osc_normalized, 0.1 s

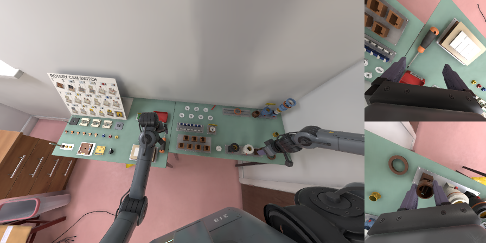R 166 -523 66, 0 0 -100, -14 99 0, 39. L 461 46 126, 0 0 -100, 0 100 0, 94. Base. Camera 215 -19 820, 37 -13 -92, -33 -94 0

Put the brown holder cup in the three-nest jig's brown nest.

[0.002, -0.001, -0.013, 0.000, 0.000, 0.000, 0.38, 0.000, 0.000, 0.000, 0.000, 0.000, 0.000, -1.00, 0.000, 0.000, 0.000]
